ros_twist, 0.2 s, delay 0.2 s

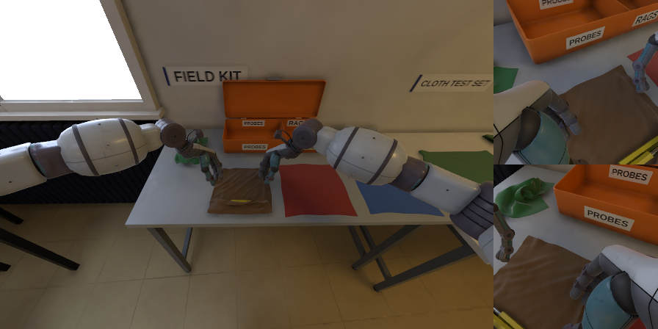R 677 -76 889, -47 37 -80, 88 21 -42, 40, tips 21 28 153, 30 88 155, 6 88 155. L 671 128 892, -49 -36 -80, -87 22 44, 39, tips 21 -28 153, 30 -88 154, 6 -88 154. Base. Head 0 45. Camera 196 0 1447, 71 0 -71, 0 -100 0

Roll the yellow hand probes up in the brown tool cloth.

right_twist: {linear: {x: 0.038, y: 0.003, z: -0.010}, angular: {x: -0.19, y: -0.31, z: 0.04}}
right_gripper: {position: 0.045}
right_thumb: {thumb_x: 0.000, thumb_y: 0.001, thumb_z: 0.000}
right_index: {index_x: 0.000, index_y: 0.009, index_z: 0.000}
right_middle: {middle_x: 0.000, middle_y: 0.009, middle_z: 0.000}
left_twist: {linear: {x: 0.036, y: -0.002, z: -0.011}, angular: {x: 0.24, y: -0.30, z: 0.00}}
left_gripper: {position: 0.045}
left_thumb: {thumb_x: 0.000, thumb_y: 0.006, thumb_z: 0.000}
left_index: {index_x: 0.004, index_y: -0.006, index_z: 0.000}
left_middle: {middle_x: 0.000, middle_y: -0.006, middle_z: 0.000}
cmd_vel: {linear: {x: 0.000, y: 0.000}, angular: {z: 0.00}}
head: {pan: 0.00, tilt: 0.00}
